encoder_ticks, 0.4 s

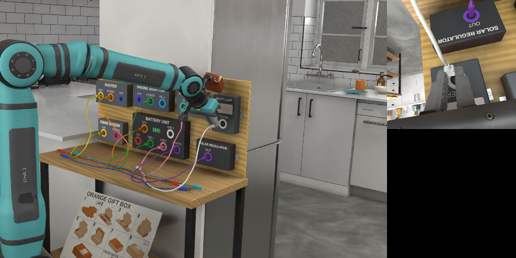R joints 8 -6 108 20 36 -28, 740 -52 211, 71 10 -70, -14 99 0, 12. Camera -526 -1259 545, 68 70 -20, 72 -69 4
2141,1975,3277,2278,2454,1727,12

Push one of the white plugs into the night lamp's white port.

2130,2010,3241,2273,2452,1735,0
